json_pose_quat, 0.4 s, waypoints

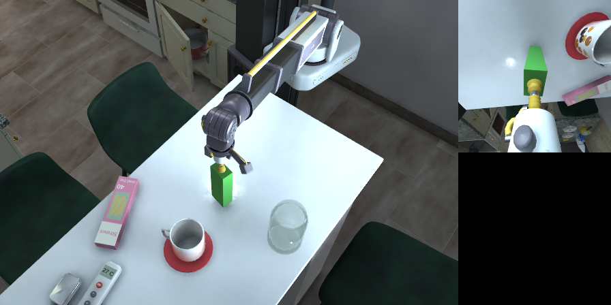R 354 -685 179, 1 -1 -100, 32 -95 2, 0. Camera 868 -1072 1217, -43 35 -83, 63 77 0
{"arm": {"position": [0.354, -0.685, 0.179], "rotation": [0.008, 0.987, 0.161, 0.002], "gripper": 0.000}}

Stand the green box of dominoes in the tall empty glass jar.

{"arm": {"position": [0.382, -0.631, 0.310], "rotation": [0.133, 0.976, 0.163, 0.050]}}
